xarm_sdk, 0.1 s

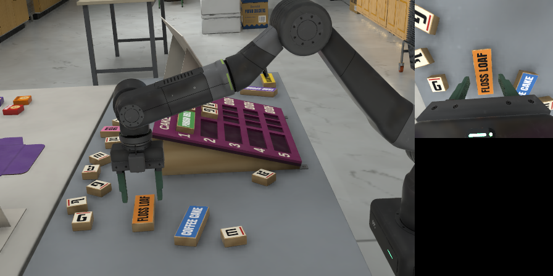R 719 15 856, 0 0 -100, -100 -6 0, 66. Base. Camera 547 1097 1424, 2 -93 -38, -100 0 -5
arm.set_servo_cartesian([718.9, 15.3, 855.9, 179.9, -0.3, -86.7])
arm.set_gripper_position(509)
base.move(0.0, 0.0, 0.0)

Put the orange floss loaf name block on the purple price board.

arm.set_servo_cartesian([718.6, 13.9, 836.9, 179.9, -0.3, -86.7])
base.move(0.0, 0.1, 0.0)
